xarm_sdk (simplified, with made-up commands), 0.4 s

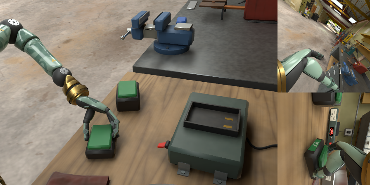R 190 -450 912, -65 -31 -69, 35 -93 10, 67, tips 11 2 105, 17 85 105, 4 78 105. L 392 104 1245, 51 -83 -23, -79 -56 26, 81, tips 13 10 103, 18 -89 104, 3 -89 105. Camera -269 -777 1401, 77 34 -54, 37 -93 -6
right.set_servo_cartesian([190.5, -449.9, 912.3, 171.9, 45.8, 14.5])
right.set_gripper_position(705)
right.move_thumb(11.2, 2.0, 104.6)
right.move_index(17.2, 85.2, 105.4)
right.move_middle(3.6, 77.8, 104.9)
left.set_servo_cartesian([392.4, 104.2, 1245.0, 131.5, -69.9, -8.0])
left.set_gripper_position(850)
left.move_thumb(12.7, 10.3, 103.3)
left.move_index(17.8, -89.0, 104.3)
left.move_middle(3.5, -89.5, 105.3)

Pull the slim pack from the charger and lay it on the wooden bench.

right.set_servo_cartesian([190.0, -449.9, 909.8, 172.5, 46.1, 14.9])
right.set_gripper_position(850)
right.move_thumb(14.9, -16.8, 99.7)
right.move_index(17.5, 103.8, 95.3)
right.move_middle(3.1, 93.4, 100.1)
left.set_servo_cartesian([393.1, 103.6, 1245.0, 131.8, -69.9, -8.3])
